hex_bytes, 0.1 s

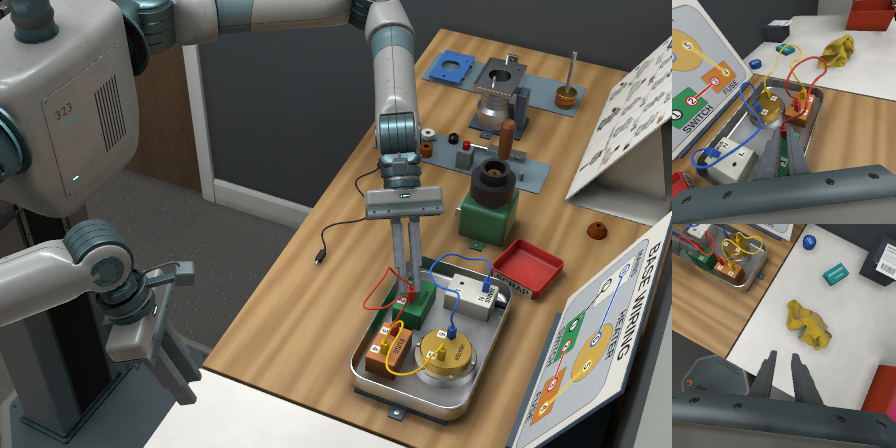R -206 1033 775, 31 95 -2, -8 1 -100, 27. L 120 1162 1076, 7 67 -74, -100 0 -9, 11. Base. Camera 1245, 0 69 73, 100 0 0

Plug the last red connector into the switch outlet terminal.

800800800800800800CA27D27FE8227FB7F67FDFFF800800800
